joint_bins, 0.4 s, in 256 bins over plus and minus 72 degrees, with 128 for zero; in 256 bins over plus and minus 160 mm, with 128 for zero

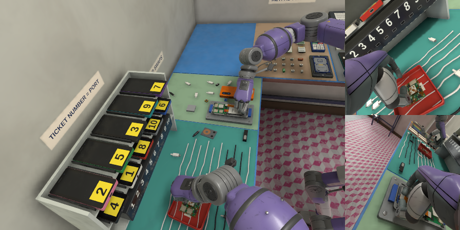R joints 101 65 -79 107 107 -56 -48, 470 -186 22, 1 3 -100, 18 98 3, 3, tips 17 32 107, 18 58 108, 7 43 74, -10 41 66. L joints 117 56 -89 95 67 -54 32, 619 244 62, 0 0 -100, -98 22 0, 12, tips 18 -28 107, 18 -66 108, 6 -44 74, -10 -40 66. Torso joints 336. Base. Camera 500 504 719, 28 -64 -71, -96 -25 -15

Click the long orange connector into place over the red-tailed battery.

129 128 128 128 128 127 129 0 128 134 126 129 123 126 128 128 124 128 128 124 128 128 128 128 128 128 128 32 128 128 128 128 128 128 128 128 128 128 128 128 128 128 128 128
